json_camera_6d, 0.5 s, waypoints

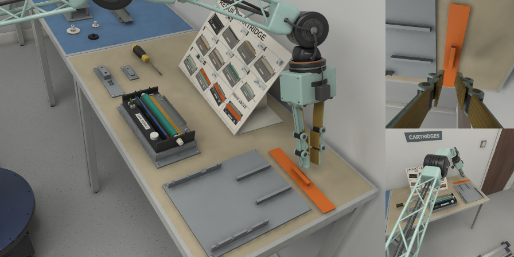R 317 77 1056, 12 94 31, 88 -25 41, 27. Base. Camera 818, 8 -75 -66
{"arm": {"position": [0.317, 0.077, 1.056], "rotation": [-0.458, -0.223, 0.861, 0.881, -0.245, 0.405], "gripper": 0.027}, "base": [0.000, 0.000, 0.000]}

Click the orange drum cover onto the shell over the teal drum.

{"arm": {"position": [0.307, 0.116, 1.100], "rotation": [-0.455, -0.212, 0.865, 0.880, -0.255, 0.400], "gripper": 0.027}, "base": [0.000, 0.000, 0.000]}
